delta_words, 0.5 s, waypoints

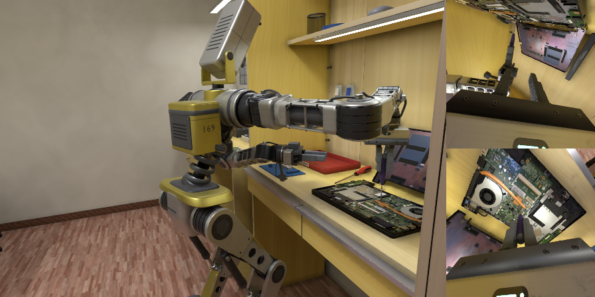R 467 272 837, 0 100 0, -94 0 35, 13. L 323 259 952, 90 0 -43, 43 0 90, 36. Base. Camera 399, -1 22 98, 100 5 0

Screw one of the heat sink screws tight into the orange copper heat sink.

R right 1 away 1 ccw 68 close 13 L right 0
